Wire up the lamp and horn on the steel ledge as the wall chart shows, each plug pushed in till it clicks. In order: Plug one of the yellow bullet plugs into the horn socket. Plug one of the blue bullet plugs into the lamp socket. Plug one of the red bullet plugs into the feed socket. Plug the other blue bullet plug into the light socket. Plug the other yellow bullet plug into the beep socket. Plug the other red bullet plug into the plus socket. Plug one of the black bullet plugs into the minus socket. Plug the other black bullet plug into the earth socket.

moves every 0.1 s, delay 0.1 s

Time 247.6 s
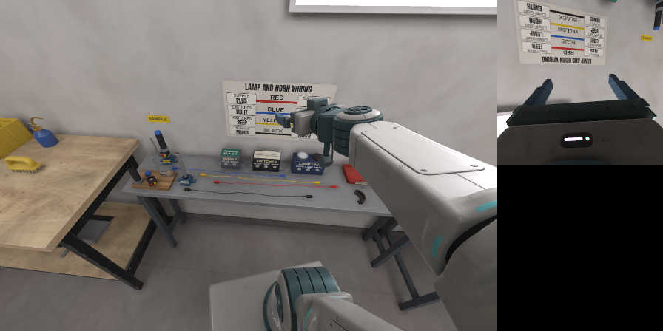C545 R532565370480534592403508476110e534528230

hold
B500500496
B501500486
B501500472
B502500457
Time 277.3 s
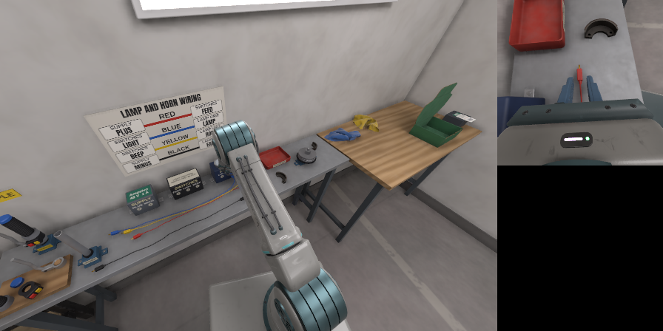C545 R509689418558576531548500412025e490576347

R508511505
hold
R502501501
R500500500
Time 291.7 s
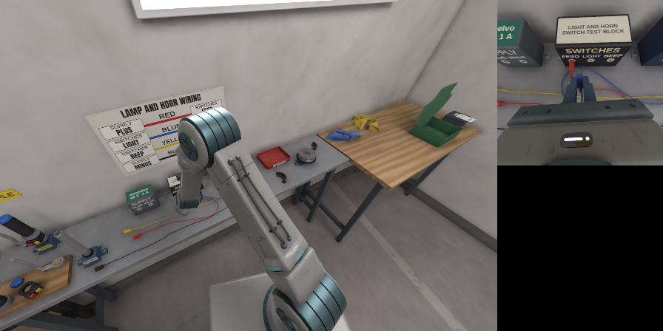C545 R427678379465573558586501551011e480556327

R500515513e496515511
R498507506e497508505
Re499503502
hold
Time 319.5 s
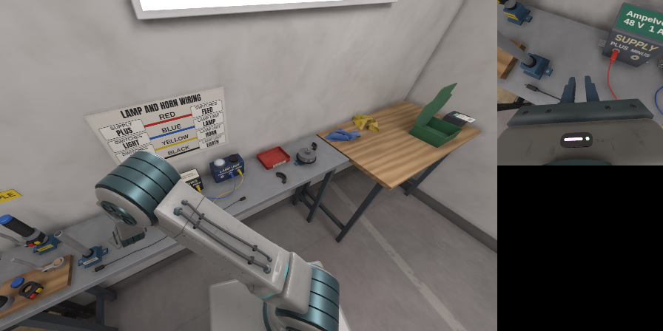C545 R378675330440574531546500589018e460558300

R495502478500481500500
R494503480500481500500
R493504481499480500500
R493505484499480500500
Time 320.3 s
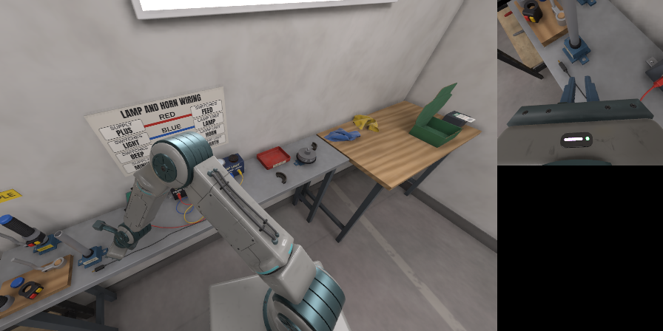C545 R371678315433574495492500600018e468567324

R490507490499481501500
R490508491499481500500
R490508492499481500500
R490507493500482500500
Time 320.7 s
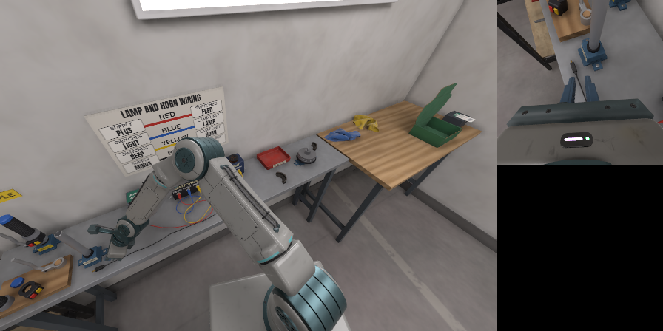C545 R368680312436574479469500595018e471580336

R492506495500485500500
R494504495499489501500
R497503498499494501500
R499501499500497500500
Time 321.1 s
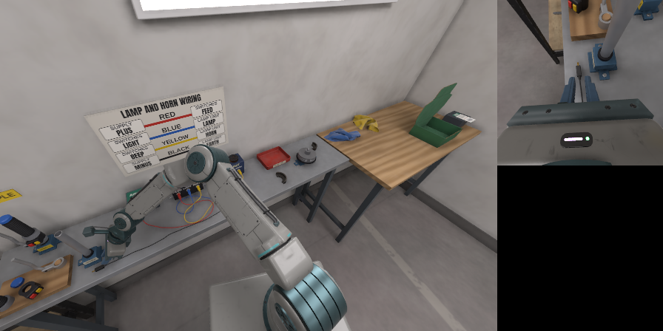C545 R365683310441573467451500587018e472591342

hold
hold
hold
R496504496500499500500
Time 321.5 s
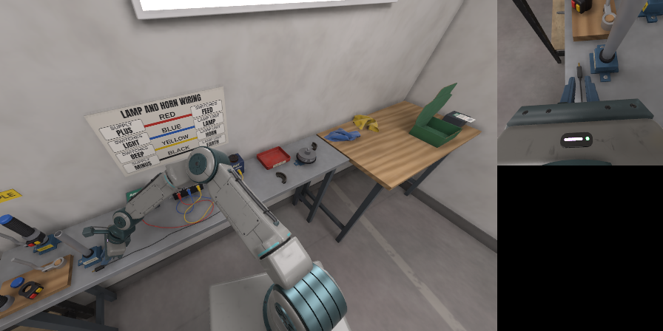C545 R364683310441574466450500587018e472591342

R492510493500498500500
R488516490
R486517490500499500500
R488515491
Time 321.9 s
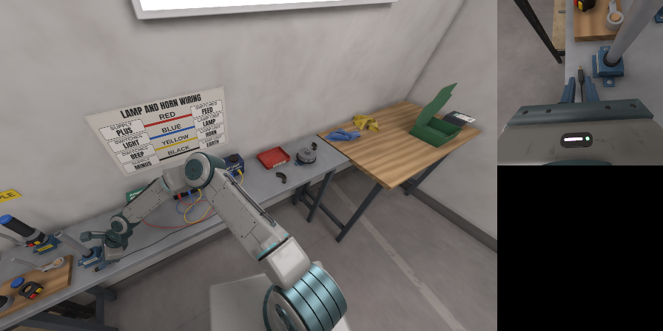C545 R360688306442574465448500585018e467597339

R491511494
R496505497
hold
R500500500
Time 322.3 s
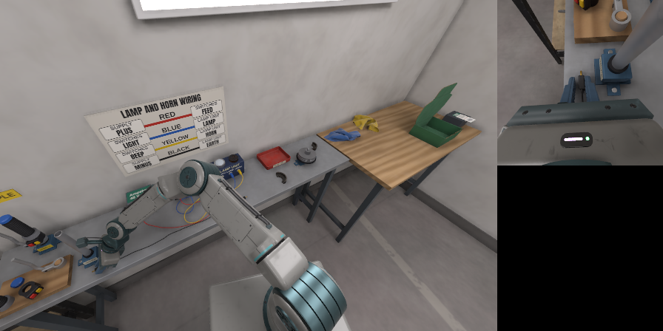C545 R358691305442574465448500585018e465600338

R500500501500500500482
hold
hold
hold
hold
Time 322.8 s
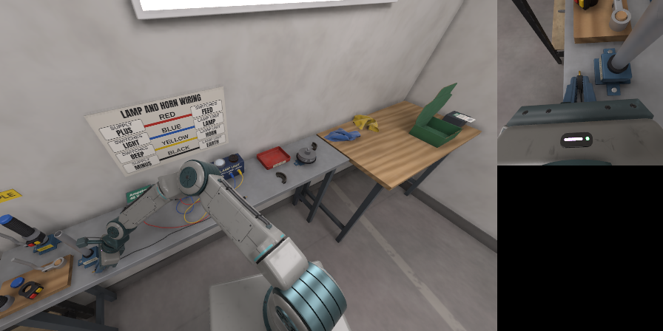C545 R358691305442574465448500585011e465600338

hold
R502494501
R504487503500501500500
R507480508500506500500
R509478513500512500500
R510481517500516500500
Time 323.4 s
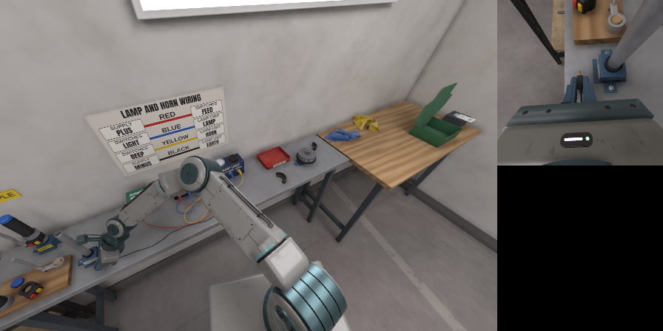C545 R360684308440574469455500589011e467591338

R510485518500518500500
R511488519500519500500
R511488519500520500500
R511488519501520500500
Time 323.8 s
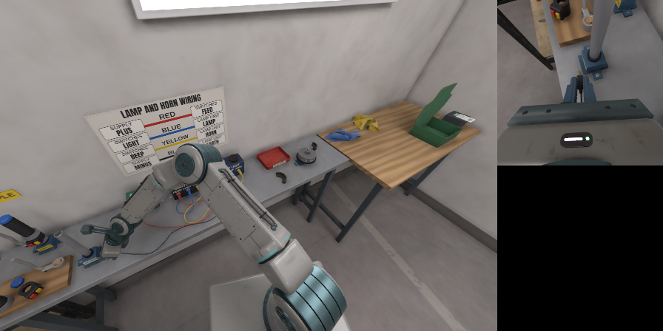C545 R364679315434573486480501598011e468576331

R511488520501520499500
R511489520501520499500
R512490520500520500500
R513491520500520500500
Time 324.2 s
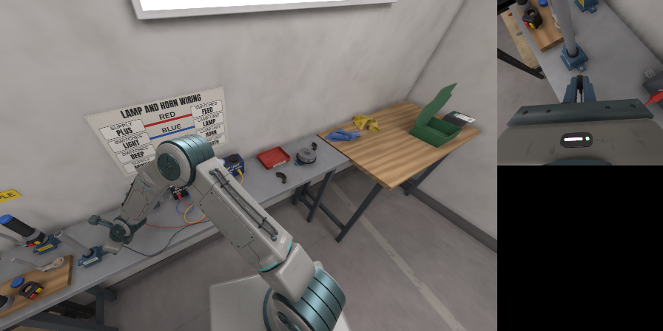C545 R368675323433574503505500600011e465564318

R513492521500520500500
R513494521501520500500
R514496521501520500500
R515497522501520500500
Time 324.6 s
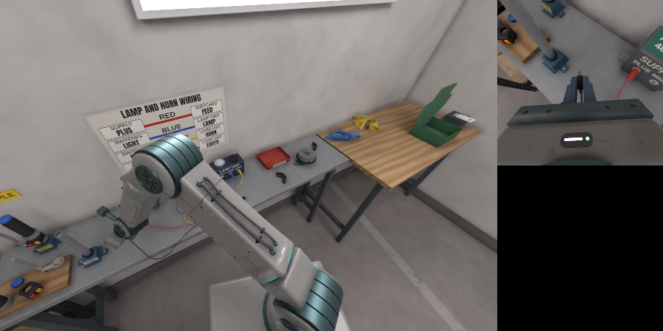C545 R374672331436574522533501595011e462558305

R516499522500520500500
R516502523500520500500
R517504523501520499500
R518507524501520499500
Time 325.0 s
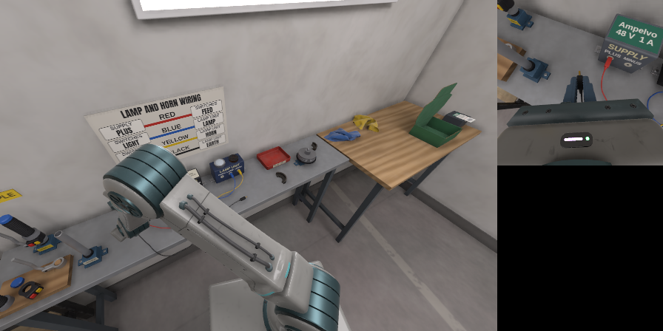C545 R380673341444574539558501582011e457558294

R518509524500520500500
R519511525500520500500
R517512526501519500500
R512515527501517500500
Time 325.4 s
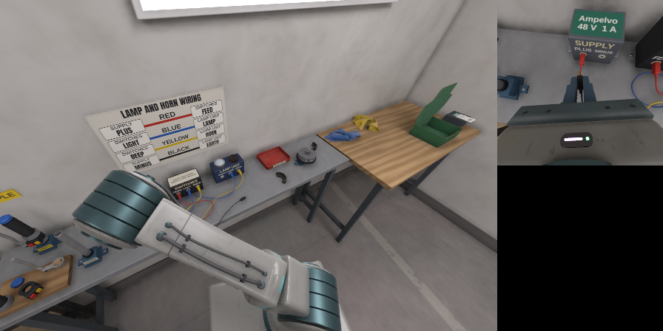C545 R388676351458574552578501562011e450564284

R507519529500514499500
R502518523500508499500
R498513514
R498506507
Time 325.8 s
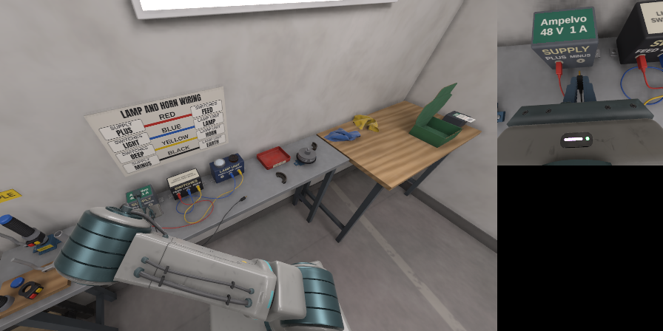C545 R390684361467574559587500549011e444575281

hold
hold
hold
hold
hold
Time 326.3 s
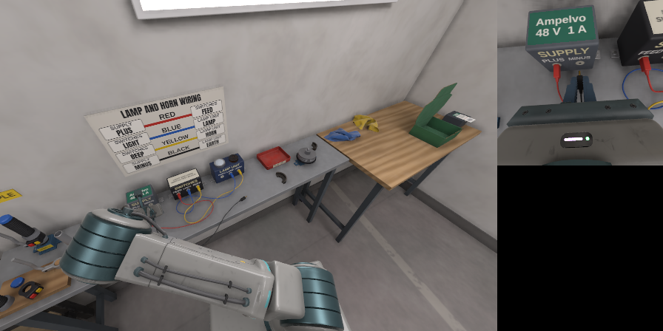C545 R389685362467574559587500549011e444575281

R500500501
R500500502500501500500
R500499503499501500500
R499498503
R499497504499500500500
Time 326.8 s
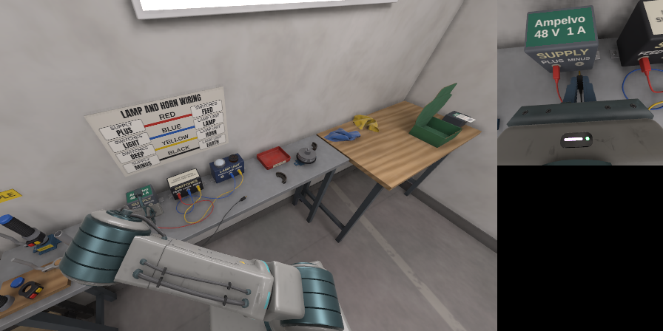C545 R389684363468574559588500548011e443576281

R498498505
R498498505
R498499505
R498500505
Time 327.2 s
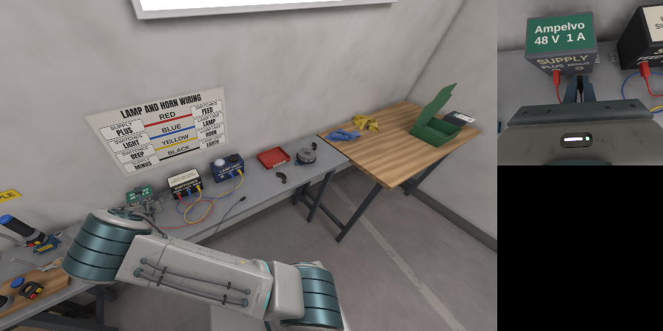C545 R388684365468575558588500548011e443577282

R498500505
R498500505
R498499505
R497499506
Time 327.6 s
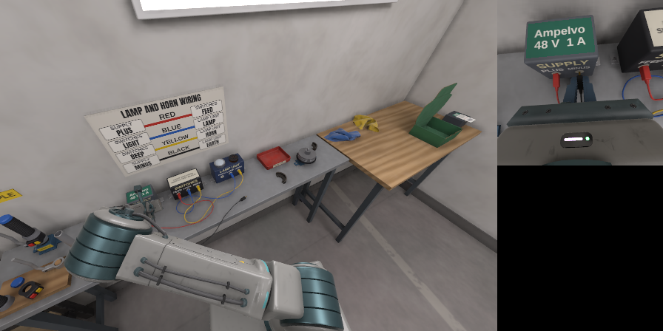C545 R387684367468575558588500548011e443578283

R497500508500501500500
R497500508
R496500509
R495500510
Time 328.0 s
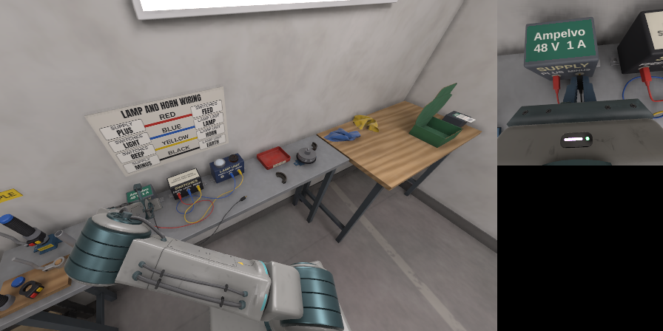C545 R386684368469576557588500548011e441580282

R495500511
R500500501500500500500
R500500501501500500500
hold
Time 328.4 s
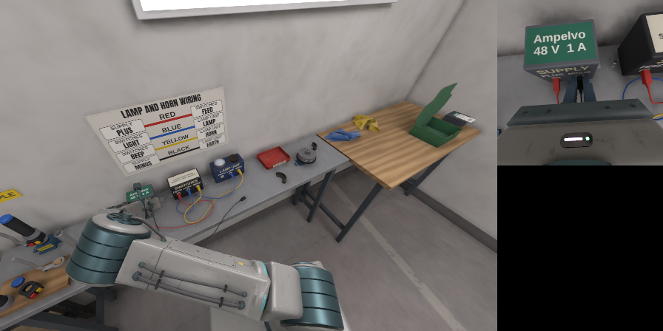C545 R386684368469576557588500548011e442580282

hold
hold
R500500501
hold
R501500501501500501500
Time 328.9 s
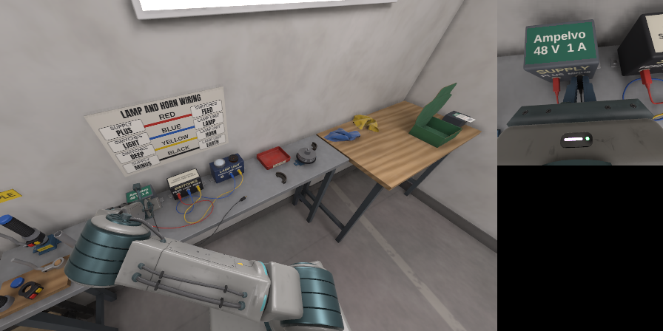C545 R386684368469576557588500548011e441580281

R501500500
hold
R501499499
hold
